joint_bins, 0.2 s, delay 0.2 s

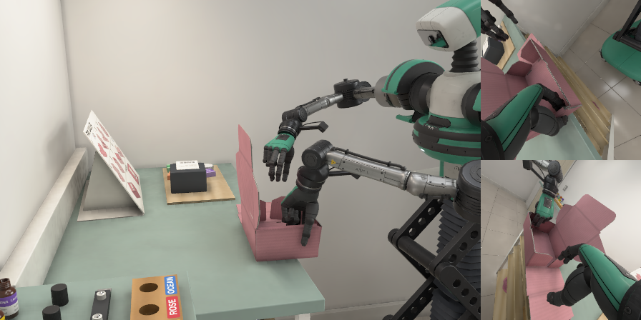R joints 62 78 -68 118 98 -31 -24, 473 -189 972, 20 22 -95, 59 75 30, 71, tips 15 4 124, 24 90 126, 6 90 125, -10 40 66, -21 39 60. L joints 64 36 -62 91 73 -80 -51, 515 112 905, 19 31 -93, 5 94 33, 5, tips 16 -38 123, 23 -58 125, 8 -59 123, -10 -43 56, -21 -41 51. Torso joints 286. Base. Camera 897 1092 1377, -22 -94 -25, -97 23 -1

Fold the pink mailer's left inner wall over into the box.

112 135 133 116 189 120 60 228 128 127 128 128 129 128 128 130 128 128 128 128 128 128 128 128 128 128 128 128 128 128 0 128 128 129 128 128 128 128 127 129 128 128 128 128 128 128 128 128 128 128
